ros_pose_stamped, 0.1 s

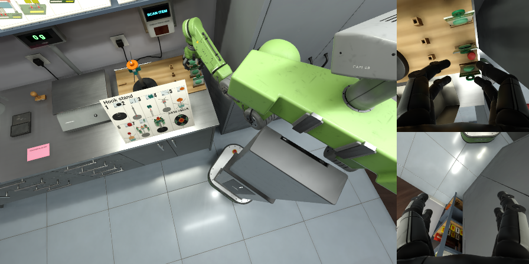R 579 -210 142, 0 0 -100, 0 100 0, 126, tips 18 -74 147, 18 74 147, -18 74 147, -18 -74 147. L 210 600 162, 1 3 -100, 62 -79 -2, 47, tips 18 31 147, 18 -32 147, -18 -32 147, -18 32 147. Base. Camera -322 165 1032, 24 20 -95, 58 -81 -2
right_pose: {position: {x: 0.5788, y: -0.2104, z: 0.1424}, orientation: {x: 0.000, y: -1.000, z: 0.000, w: 0.001}}
right_gripper: {position: 0.1261}
right_thumb: {thumb_x: 0.0184, thumb_y: -0.0738, thumb_z: 0.1467}
right_index: {index_x: 0.0184, index_y: 0.0736, index_z: 0.1467}
right_middle: {middle_x: -0.0184, middle_y: 0.0736, middle_z: 0.1467}
right_ring: {ring_x: -0.0184, ring_y: -0.0736, ring_z: 0.1467}
left_pose: {position: {x: 0.2097, y: 0.6004, z: 0.1622}, orientation: {x: -0.945, y: -0.326, z: -0.009, w: 0.015}}
left_gripper: {position: 0.0470}
left_thumb: {thumb_x: 0.0181, thumb_y: 0.0315, thumb_z: 0.1466}
left_index: {index_x: 0.0184, index_y: -0.0316, index_z: 0.1467}
left_middle: {middle_x: -0.0184, middle_y: -0.0318, middle_z: 0.1469}
left_ring: {ring_x: -0.0184, ring_y: 0.0319, ring_z: 0.1470}
base: {forward: 0.0000, left: 0.0000, turn_left: 0.000}

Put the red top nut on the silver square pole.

left_pose: {position: {x: 0.2237, y: 0.5816, z: 0.1384}, orientation: {x: -0.913, y: -0.407, z: 0.000, w: 0.004}}
left_gripper: {position: 0.0469}
left_thumb: {thumb_x: 0.0181, thumb_y: 0.0313, thumb_z: 0.1466}
left_index: {index_x: 0.0184, index_y: -0.0320, index_z: 0.1467}
left_middle: {middle_x: -0.0184, middle_y: -0.0322, middle_z: 0.1469}
left_ring: {ring_x: -0.0184, ring_y: 0.0316, ring_z: 0.1469}
base: {forward: 0.0001, left: 0.0000, turn_left: 0.000}
